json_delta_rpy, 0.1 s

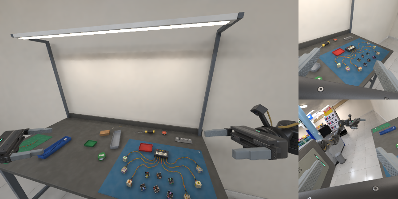R 394 -172 462, -11 99 -7, 96 9 -28, 110. L 432 480 376, 58 -79 -21, -82 -56 -15, 110. Base. Camera 139 11 670, 94 9 -32, 10 -99 0

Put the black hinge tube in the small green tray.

{"left": {"position": {"x": 0.5, "y": -0.5, "z": 0.0}}, "base": {"forward": 9.6, "left": -0.2, "turn_left": -2.7}}
